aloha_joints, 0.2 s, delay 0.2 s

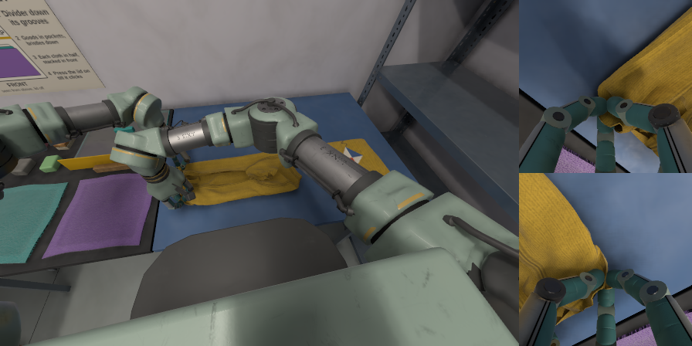R joints 81 -13 -95 79 -134 106 132, 411 169 27, 4 -3 -100, -31 95 -5, 2, tips 0 -9 147, 6 5 148, -7 5 148. L joints 90 32 -107 86 -111 87 -75, 543 182 25, -4 -4 -100, -20 -98 5, 0, tips 0 10 146, 5 -3 146, -7 -4 148. Torso joints 327. Base. Head -12 54. Camera 99 -12 551, 57 -12 -82, -20 -98 0
[1.572, 0.558, -1.861, 1.493, -1.930, 1.514, -1.305, 0.00, 0.000, 0.010, 0.146, 0.005, -0.003, 0.146, -0.007, -0.004, 0.148, 1.412, -0.234, -1.665, 1.387, -2.340, 1.844, 2.311, 0.01, 0.000, -0.009, 0.147, 0.006, 0.005, 0.148, -0.007, 0.005, 0.148, 0.327, 0.000, 0.000, 0.000, -0.202, 0.950]

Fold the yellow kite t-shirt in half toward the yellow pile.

[1.636, 0.488, -1.883, 1.481, -1.928, 1.600, -1.288, 0.23, 0.000, -0.014, 0.130, -0.024, 0.014, 0.119, 0.027, 0.015, 0.117, 1.438, -0.141, -1.610, 1.532, -2.338, 1.843, 2.355, 0.26, 0.000, 0.018, 0.128, -0.027, -0.015, 0.117, 0.026, -0.016, 0.117, 0.327, 0.000, 0.000, 0.000, -0.204, 0.950]
